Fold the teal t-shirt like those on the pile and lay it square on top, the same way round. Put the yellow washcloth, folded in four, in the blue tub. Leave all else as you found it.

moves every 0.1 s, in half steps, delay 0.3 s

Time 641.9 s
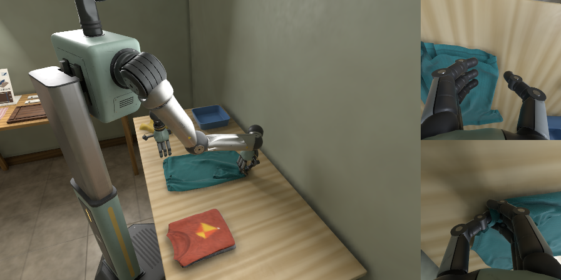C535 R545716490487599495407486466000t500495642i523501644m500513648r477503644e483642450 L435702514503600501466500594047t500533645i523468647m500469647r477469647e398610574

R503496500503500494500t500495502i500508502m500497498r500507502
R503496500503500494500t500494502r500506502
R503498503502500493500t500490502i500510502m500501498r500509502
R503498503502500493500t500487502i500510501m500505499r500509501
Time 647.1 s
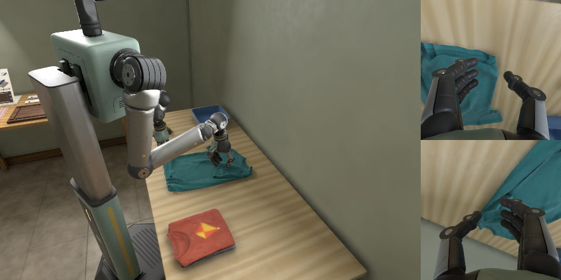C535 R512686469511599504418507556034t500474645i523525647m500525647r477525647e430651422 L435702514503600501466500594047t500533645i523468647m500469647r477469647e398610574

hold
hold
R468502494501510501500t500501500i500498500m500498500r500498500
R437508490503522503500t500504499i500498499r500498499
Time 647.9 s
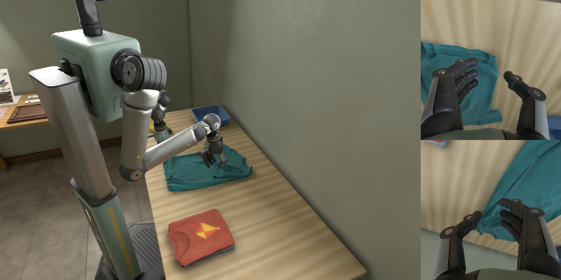C535 R500687467508600503426504567029t500477645i523523646m500523647r477523646e424648414 L435702514503600501466500594047t500533645i523468647m500469647r477469647e398610574

R431518493501526504500t500501500i500500501m500499500r500499500
R432518492501526504500t500504500i500496500m500496500r500496500
R432520492503522506500i500495500m500495500r500496500
R434522493504516504500t500501500i500499500m500499500r500499500
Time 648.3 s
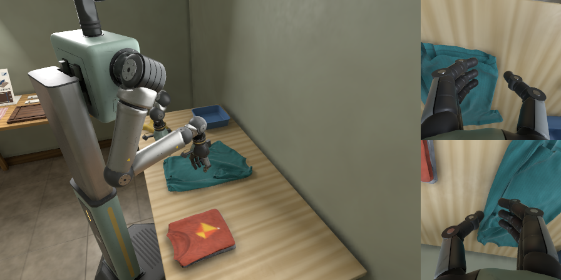C535 R485691466506600502441502581024t500479645i523521646m500521646r477521646e418642402 L435702514503600501466500594047t500533645i523468647m500469647r477469647e398610574

R435524495504514504500t500506498i500497499m500498499r500498499
R435528495503514506500t500502500i500498500m500498500r500498500
R438532495503514506500t500501500i500499500m500499500r500499500
R439534496503514506500t500503499i500498500m500498500r500498500
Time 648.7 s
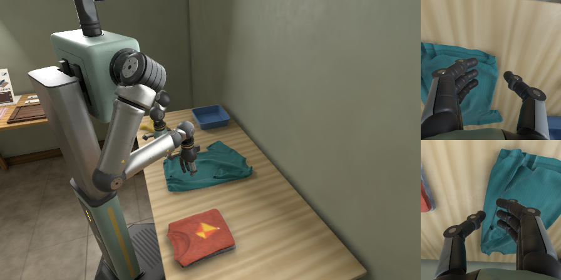C535 R471696465503600503453499588018t500482644i523518646m500518646r477518646e415636390 L435702514503600501466500594047t500533645i523468647m500469647r477469647e398610574

R441534495503512506500t500501500i500498500r500499500
R445532496504512504500t500499500i500501500m500501500r500501500
R463520499503508503500t500503500i500498500m500498500r500498500
Rt500499501i500499500m500500501r500500501
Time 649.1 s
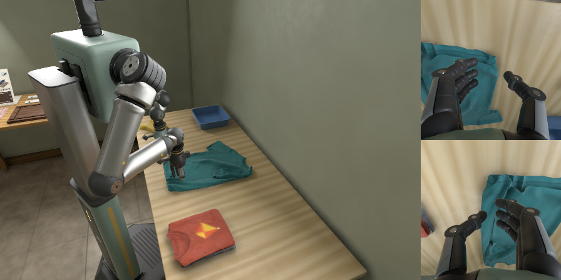C535 R458703464499600504462496592013t500485644i523516646m500516646r477516646e419631381 L435702514503600501466500594047t500533645i523468647m500469647r477469647e398610574

Ri500500501
Rt500503499i500498499m500498499r500498499
R497502500t500500501i500499500m500498500r500498500 L499502501t500499500i500501500
R496512501499500499500t500502499i500498499m500498499r500498499 L505520506499500501500e506494500
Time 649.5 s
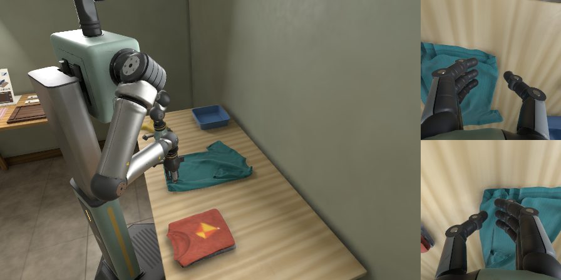C535 R454706464498600505466494594013t500485644i523515646m500516647r477516647e422630378 L435702514503600501466500594047t500533645i523468647m500469647r477469647e398610574

R496522501494500497500t500506498i500497499m500496499r500496499 L514540512498500504500m500501500e514490498
R497528500493500498500t500499500i500501500m500501500r500501500 L517544512r500501500e512498495
R497528500493500498500t500503499i500499500m500499500r500499500 L514542509499500501500
R494526500t500497502i500500501m500501501r500500501 L505536506499500501500
